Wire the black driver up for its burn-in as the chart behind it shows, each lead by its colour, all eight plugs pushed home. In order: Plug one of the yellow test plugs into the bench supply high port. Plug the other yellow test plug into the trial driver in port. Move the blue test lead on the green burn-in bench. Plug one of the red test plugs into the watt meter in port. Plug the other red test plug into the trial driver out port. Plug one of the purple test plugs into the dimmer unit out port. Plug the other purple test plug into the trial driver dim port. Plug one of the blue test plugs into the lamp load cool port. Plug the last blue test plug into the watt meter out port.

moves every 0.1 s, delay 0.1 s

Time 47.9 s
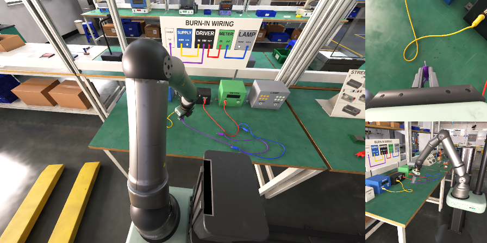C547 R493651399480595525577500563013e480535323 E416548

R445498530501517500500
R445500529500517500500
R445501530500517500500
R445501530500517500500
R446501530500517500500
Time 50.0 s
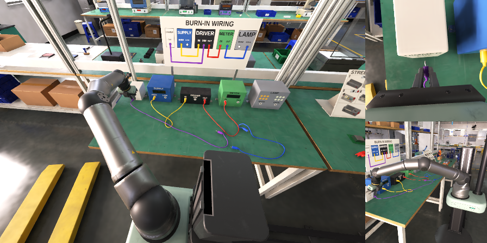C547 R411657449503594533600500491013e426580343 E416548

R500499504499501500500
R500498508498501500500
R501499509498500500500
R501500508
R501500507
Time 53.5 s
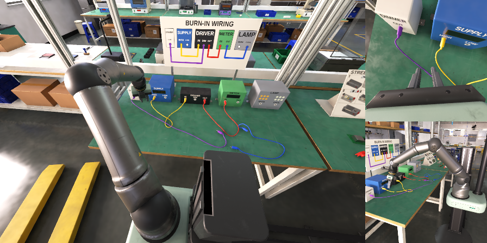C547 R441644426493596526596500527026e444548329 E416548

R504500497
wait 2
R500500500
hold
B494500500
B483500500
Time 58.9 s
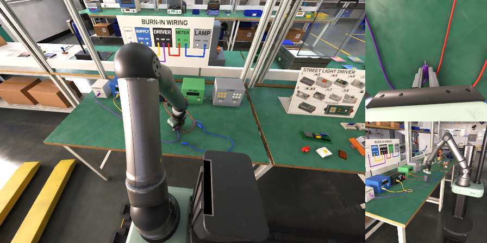C547 R490666387485598513566500575012e477538327 E416548

hold
R496486505500502500500
R491473512500505500500
R482471523500511500500
R474475535500517500500
R469482542500521500500e468509508
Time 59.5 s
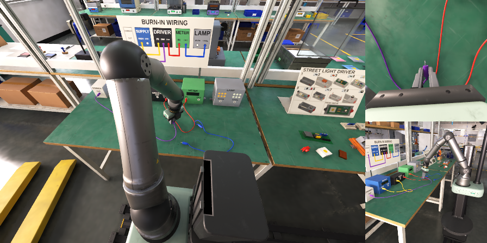C547 R482654397487598516578500563012e470536324 E416548

R469488545500523500500
R468494546500524500500
R469497546501525500500
R469501547501525500500
R471504547501524500500
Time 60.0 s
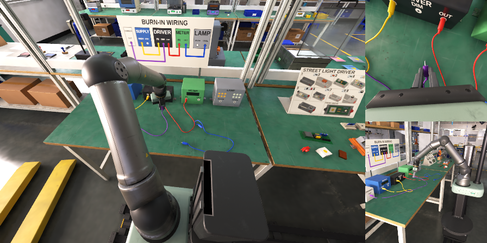C547 R465651422496598520598500521012e451549334 E416548

R474508547501522500500
R477510545501519500500
R485512537501513500500
R493511527501507500500
R499507514
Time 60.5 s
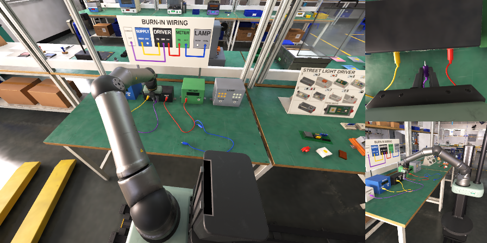C547 R454656444503598521600499491012e442569347 E416548

R500502504
R500499500500500501500
hold
R501500500
hold
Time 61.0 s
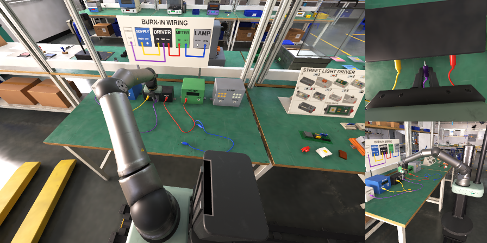C547 R454657445502598521600500491012e443570348 E416548

hold
hold
R500500503499500500500
R500500506498500500500
R501500507
R501500507
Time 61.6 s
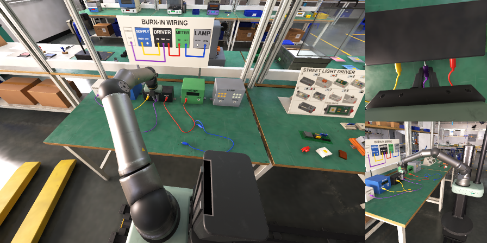C547 R454657447502598519600500491012e444572350 E416548

R501500508
R501500508
R501500509
R501500509
R502500510
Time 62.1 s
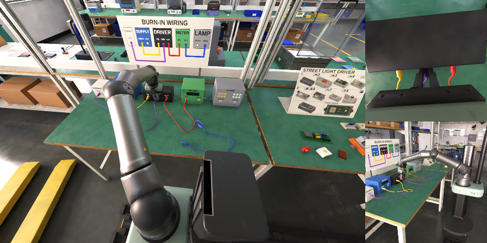C547 R454657450502598517600500491012e446576353 E416548

R502500510
R501500508
hold
R501500506
R501500504
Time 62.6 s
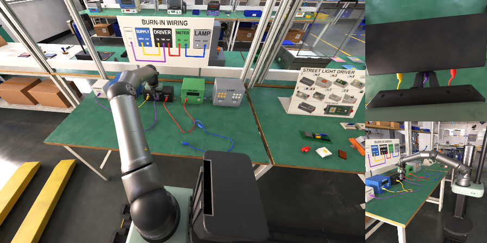C547 R454657451502599517600500491012e447577354 E416548

R501500501
R501500500
R501500499
hold
hold
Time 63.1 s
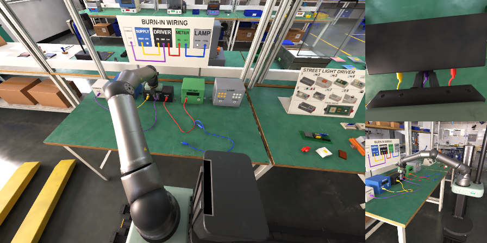C547 R454657451502598519600500491012e446576353 E416548

R501500499500500500513
hold
hold
hold
R499495499
R499487497
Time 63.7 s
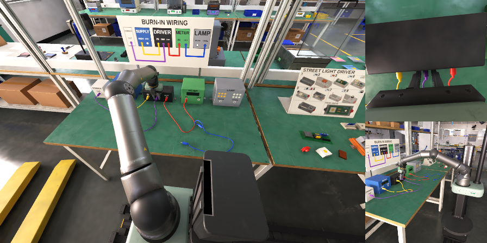C547 R455657451502598519600500491025e446575352 E416548

R504482488500499500500
R512482474501495500500e496469479
R518485463502489500500
R523489456502484500500
R527493452502480500500
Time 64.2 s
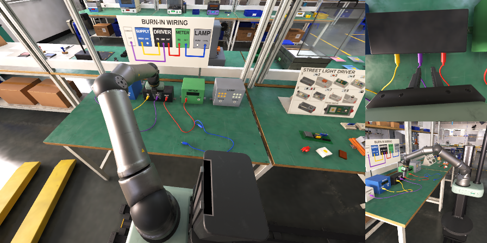C547 R461648438499598521600501503025e448556340 E416548

R528495450503478500500
R528497450504476500500
R528499451503474501500
R528500451503474502500
R527500450503473502500
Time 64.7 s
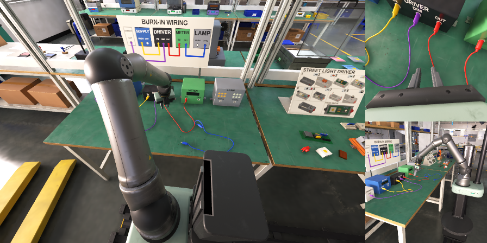C547 R476646411487596525588500547025e467536323 E416548

R528500449503473503500
R528502450502473503500
R528503450502474503500
R528504450502475503500
R528506451501477503500
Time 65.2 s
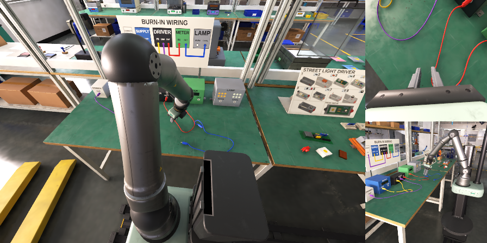C547 R492647382470593520555499584025e484529311 E416548

R527508452501480503500
R524511458500485503500
R518513470500490502500
R511511483500495500500
R504505493499498500500
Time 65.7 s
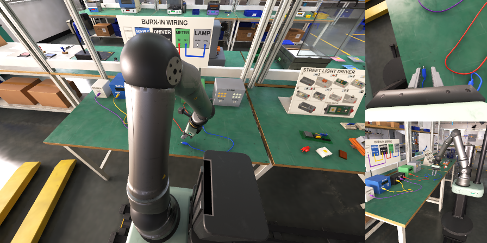C547 R505652361461591512528499596025e491529309 E416548

R501501499
hold
hold
hold
R500510500
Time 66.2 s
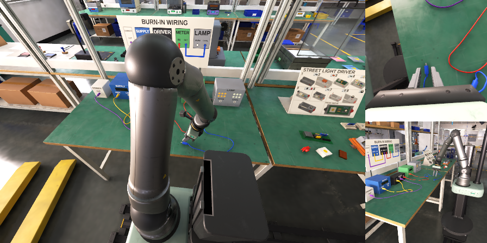C547 R505653360461591511527500596025e491529310 E416548

R500521500
R500524500
R500521500
R499516500
R500511500
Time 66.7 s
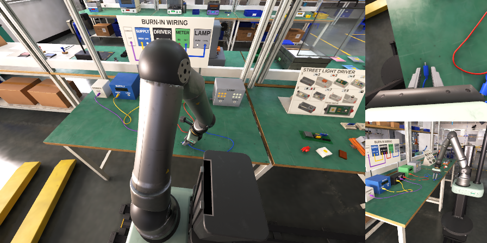C547 R505664360461591511527500596025e494534319 E416548

R500506500
R500502500500500500475
hold
hold
hold
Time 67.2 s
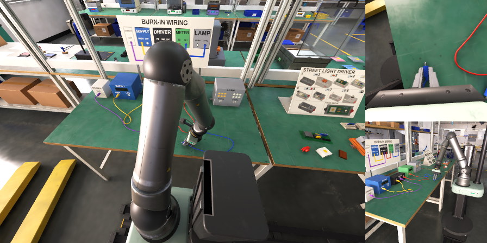C547 R505666360461591511527500596012e495535320 E416548

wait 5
R499499500
hold
R500500500
hold
R502498501
R509486506500503500500
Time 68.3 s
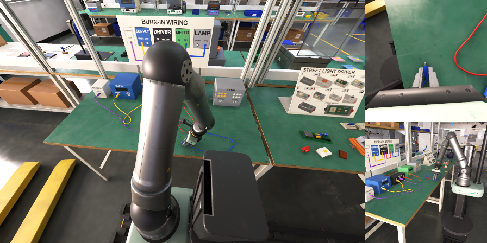C547 R505665360461591511527500596012e495535320 E416548

R519475514500506499500
R532475524500511500500
R544480532500517500500
R551485536500522500500
R552490537501524500500
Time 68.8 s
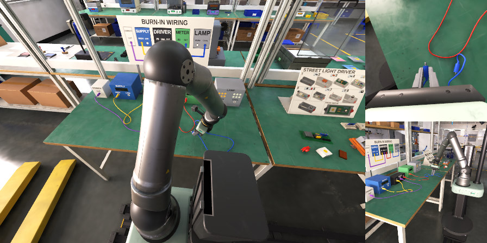C547 R525653374465592520551501586012e497535320 E416548

R553494538501525500500
R553495539500526500500
R552497539500527499500e510521525
R553499539501528499500
R552501540501528499500
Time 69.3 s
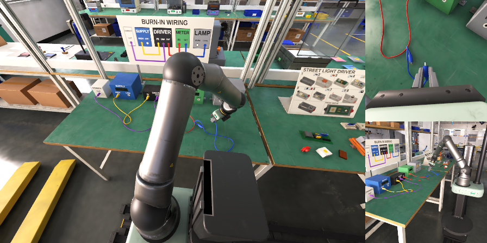C547 R554651396479592535587501550012e504546333 E416548

R553502540501527499500
R552503540501525500500
R551504541501524500500
R549506542501523499500
R545508542501520499500
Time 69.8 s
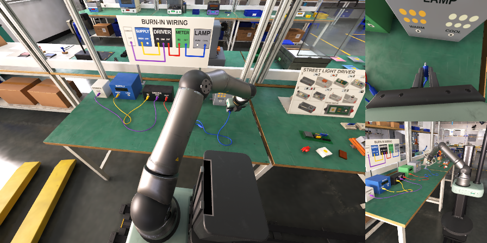C547 R582652419498592540600501505012e514566347 E416548

R533509536501513499500
R521509528501508499500
R510505516
R503503505500501500500
hold
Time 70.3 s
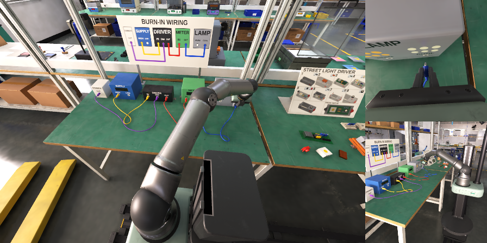C547 R593656431504591540600500490012e521582352 E416548

hold
hold
hold
R501500505499500500500
R502501509498500500500
R502501509
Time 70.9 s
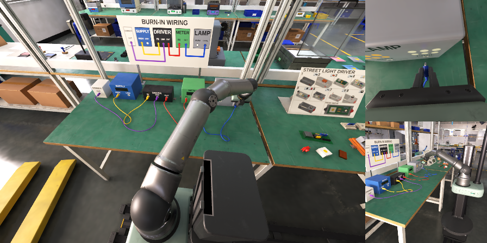C547 R593656433504592539600500490012e523585353 E416548

R502500507
R501500507
R501501508
R501500508
R500500509
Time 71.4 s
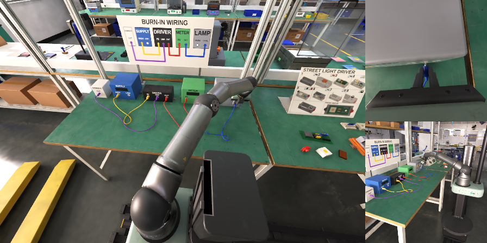C547 R594656437504593538600500490012e526591353 E416548

R500500509
R500500510
R500500510
R500499507
R500499505
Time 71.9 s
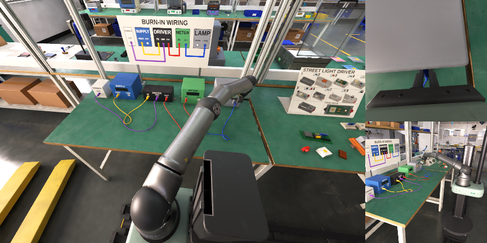C547 R594656439503593537600500490012e528594353 E416548

R500499502
R499499500
R499499499
R499499498
hold
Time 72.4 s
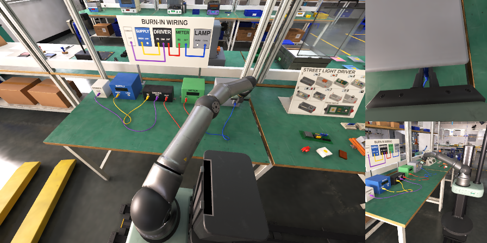C547 R594656438504592539600499490012e526591353 E416548

hold
R499499498500499501514
hold
R500499499500500500500
hold
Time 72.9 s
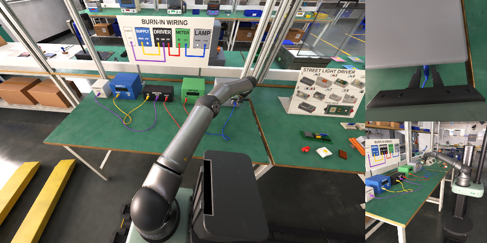C547 R594656438504592539600500491026e526591353 E416548

R500499499
R500491497
R497483494499502500500
R487481487499509500500
R476482480499519500500e451455505
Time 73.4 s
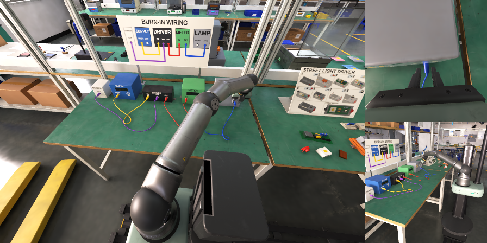C547 R591650435506592538599500484026e520582353 E416548

R470487476498528501500e442461506
R470493477497534501500
R471497478497537501500
R471498479498537501500
R473499480498537502500
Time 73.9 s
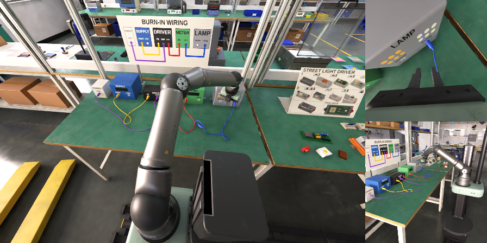C547 R575646422524594525571501429026e490569355 E416548

R474500482498538502500
R474501482498537502500e461515509
R472502482498537502500
R472502482499537503500
R472502482499537503500
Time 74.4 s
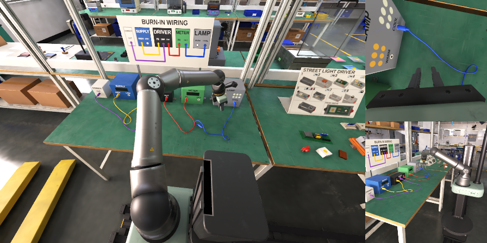C547 R560646412530595503507501400026e470574358 E416548

R470503481499537503500
R468505481500537502500
R466506480501537502500e474512500
R464508480501535502500
R468512483500527502500
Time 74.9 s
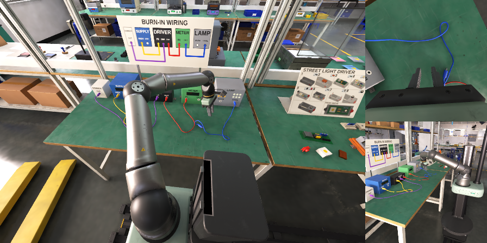C547 R542649400521597485440501420026e456580358 E416548

R476514486500518501500
R487509493500509501500
R496502498500503501500
hold
hold
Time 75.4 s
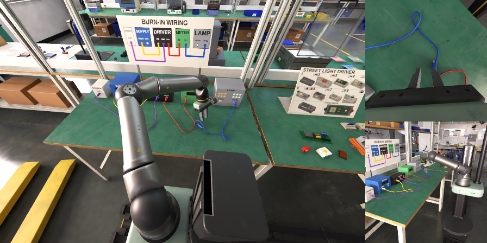C547 R535653397516597482427500432026e452581357 E416548

hold
R501507500
R502515500
R501518499
R498518498500500500508
R493513494e491506499
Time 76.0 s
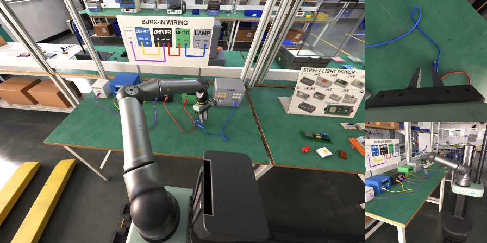C547 R536659396516597482427500431026e452584359 E416548

R490507491500500500512
R489503490
R490503491
R492505493
R495507495
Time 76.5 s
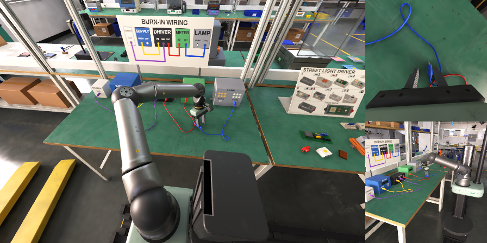C547 R531663392516597482427500431038e446584356 E416548

R497505498
R499502499
hold
hold
hold
R499502499504497503482
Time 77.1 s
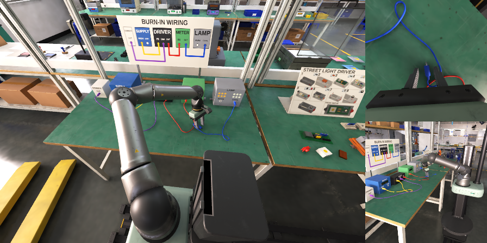C547 R530665391516597482427500431038e445584356 E416548

R497504498507494506500
R498502498505495504500
R499500500502498501480
hold
hold
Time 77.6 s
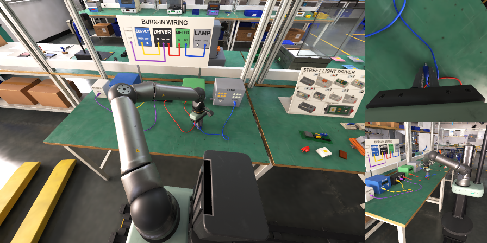C547 R529666390512599490432501427012e446579355 E416548

hold
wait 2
R501486504499493500500
R501473510499485500500
R501473515499476500500e501485493
R501478521499468499500e503487494
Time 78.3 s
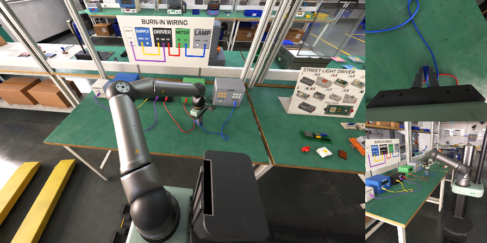C547 R529657394514599492450500414012e447574353 E416548

R502485524500464499500e505487495
R502489524500464499500
R502493524500465498500
R501495525501464498500
R501497524501464499500
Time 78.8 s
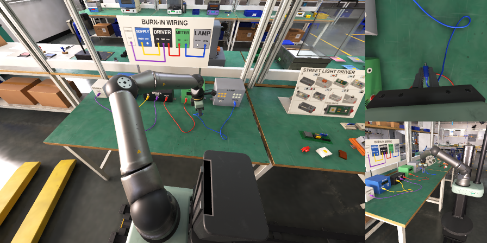C547 R530651408519598503517500401012e452568350 E416548

R500498525500464499500
R500500525501464498500e516494501
R500501524501464499500e517495501
R500502525501464499500
R500503526502465499500
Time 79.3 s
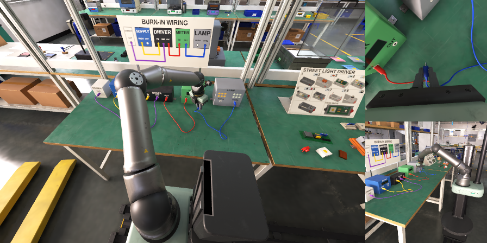C547 R530651422514598516577500436012e462564351 E416548

R500506527502464499500
R500507528501465500500
R501510528501472500500
R501511524502480500500
R500507514501489500500
